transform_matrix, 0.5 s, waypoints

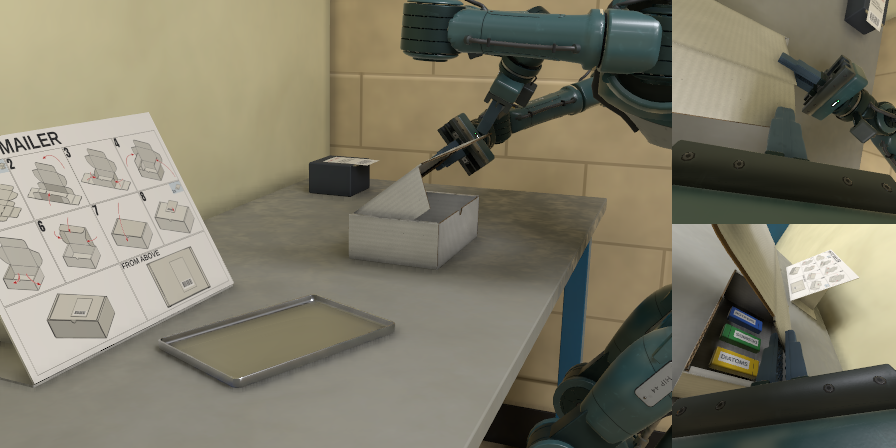R 447 -95 146, 28 93 -23, 61 1 79, 6. L 359 -75 220, 48 -32 -82, -2 -94 35, 0. Base. Camera -1 1455 416, 38 -89 -24, -92 -39 0
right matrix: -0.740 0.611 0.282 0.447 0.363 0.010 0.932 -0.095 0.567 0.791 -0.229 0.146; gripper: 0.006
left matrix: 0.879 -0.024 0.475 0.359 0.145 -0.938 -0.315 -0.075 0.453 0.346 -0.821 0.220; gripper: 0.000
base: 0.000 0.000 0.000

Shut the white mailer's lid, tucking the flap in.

right matrix: -0.744 0.602 0.291 0.446 0.363 -0.002 0.932 -0.093 0.561 0.798 -0.217 0.147; gripper: 0.000
left matrix: 0.883 -0.026 0.469 0.363 0.142 -0.937 -0.320 -0.074 0.448 0.349 -0.823 0.152
